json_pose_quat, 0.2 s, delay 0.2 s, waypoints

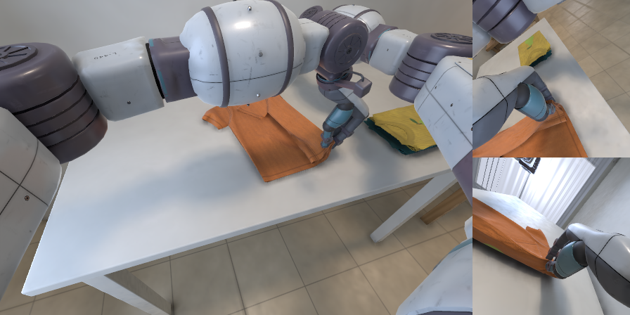R 840 -503 866, 5 34 -94, 14 93 35, 0, tips 23 50 152, 30 71 154, 6 70 154. L 473 -449 867, 3 19 -98, 16 97 19, 0, tips 19 -52 151, 25 -69 154, 6 -65 153. Base. Head -30 46. Camera 250 -40 1221, 60 -35 -72, -50 -86 0
{"right": {"position": [0.840, -0.503, 0.866], "rotation": [0.012, 0.075, 0.981, 0.176], "gripper": 0.000, "thumb": [0.023, 0.050, 0.152], "index": [0.030, 0.071, 0.154], "middle": [0.006, 0.070, 0.154]}, "left": {"position": [0.473, -0.449, 0.867], "rotation": [0.008, 0.080, 0.992, 0.095], "gripper": 0.000, "thumb": [0.019, -0.052, 0.151], "index": [0.025, -0.069, 0.154], "middle": [0.006, -0.065, 0.153]}, "base": [0.000, 0.000, 0.000], "head": [-0.526, 0.801]}

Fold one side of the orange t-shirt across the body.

{"right": {"position": [0.837, -0.528, 0.846], "rotation": [0.013, 0.075, 0.980, 0.186], "thumb": [0.026, 0.080, 0.138], "index": [0.029, 0.049, 0.145], "middle": [0.006, 0.060, 0.150]}, "left": {"position": [0.468, -0.474, 0.847], "rotation": [0.009, 0.080, 0.992, 0.093], "thumb": [0.026, -0.080, 0.138], "index": [0.029, -0.046, 0.144], "middle": [0.007, -0.057, 0.148]}}
